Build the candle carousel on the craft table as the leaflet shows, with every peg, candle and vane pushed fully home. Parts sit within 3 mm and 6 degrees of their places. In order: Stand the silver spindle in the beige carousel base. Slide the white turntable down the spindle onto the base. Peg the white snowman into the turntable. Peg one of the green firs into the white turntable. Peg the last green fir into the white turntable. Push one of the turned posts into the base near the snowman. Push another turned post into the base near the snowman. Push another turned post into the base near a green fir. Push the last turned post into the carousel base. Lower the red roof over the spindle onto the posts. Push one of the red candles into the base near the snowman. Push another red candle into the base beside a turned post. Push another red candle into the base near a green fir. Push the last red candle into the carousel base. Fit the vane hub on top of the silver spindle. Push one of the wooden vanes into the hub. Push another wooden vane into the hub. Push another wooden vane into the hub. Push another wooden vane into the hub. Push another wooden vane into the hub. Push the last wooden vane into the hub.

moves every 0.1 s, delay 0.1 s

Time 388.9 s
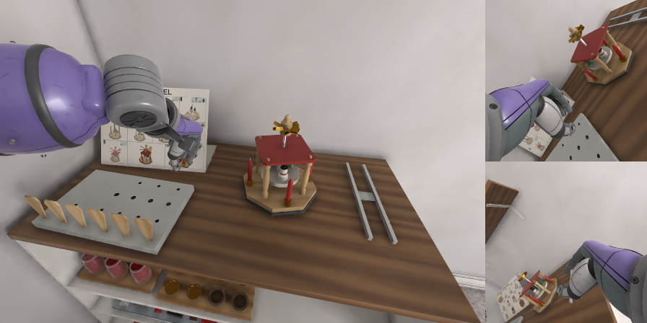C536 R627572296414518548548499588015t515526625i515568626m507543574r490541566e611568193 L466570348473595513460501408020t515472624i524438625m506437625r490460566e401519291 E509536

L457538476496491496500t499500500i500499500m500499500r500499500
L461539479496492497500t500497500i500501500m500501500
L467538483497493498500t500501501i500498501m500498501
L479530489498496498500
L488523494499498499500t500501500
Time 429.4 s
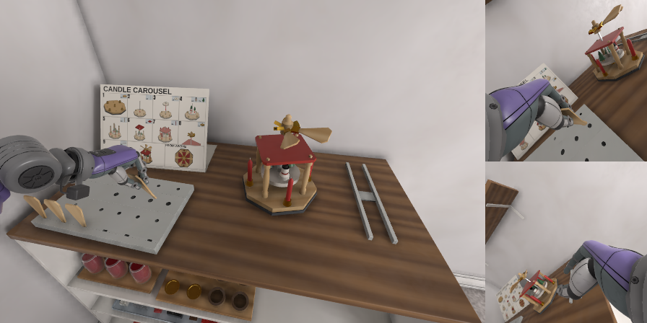C536 R627571296414518548548499588015t515526625i515568626m507543574r490541566e611567193 L441585354515594530455534417000t515461625i524447626m507447626r490458557e380551258 E509536

L551481518519513474500
L553481518518510471500
L553482519517507470500e537551516
L552483519514503472500e552560516
L553484519510500473500e565560515
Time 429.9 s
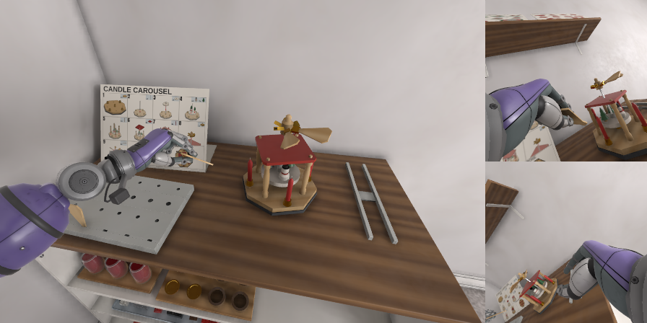C536 R627571296414518548548499588015t515526625i515568626m507543574r490541566e611567193 L471573364562561549470576443000t515461625i524447626m507447626r490458557e392571265 E509536

L555483518507499475500t502490497e569549517
L554483517505498479500e565533518
L548484515503498487500e542510521
L540488513501499494500e516490525
L526494509500499498500
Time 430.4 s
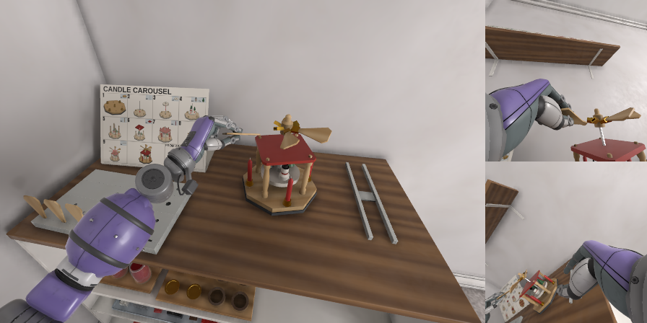C536 R627571296414518548548499588015t515526625i515568626m507543574r490541566e611567193 L499563373578531555500587450000t515462625i524447626m507447626r490458557e423591274 E509536

L515499506
L510501504
L507502503
L504502502
hold
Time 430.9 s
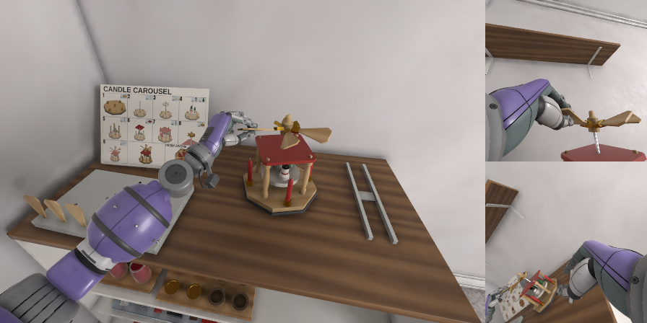C536 R627571296414518548548499588015t515526625i515568626m507543574r490541566e611567193 L507563376578530555502587450000t516462625i524447626m507447626r490458557e425587281 E509536

hold
hold
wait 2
L502498500501499500500e492492505
L502498500501497500500e484484509
L501500501e488487507
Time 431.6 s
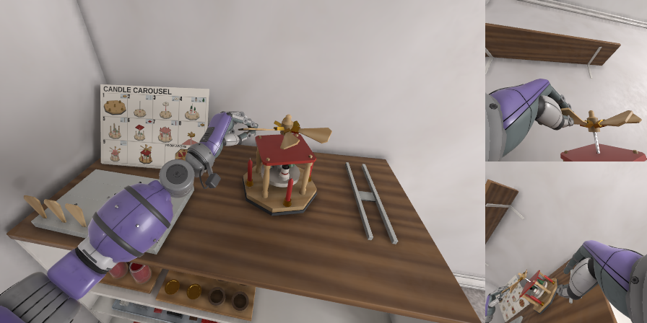C536 R627571296414518548548499588015t515526625i515568626m507543574r490541566e611567193 L507562376578530556502587451000t516462625i524447626m507447626r490458557e424586282 E509536

L502501501e497495503
L503501501500500500500e503500501
L503501501e503501501
L503501502
L503501502
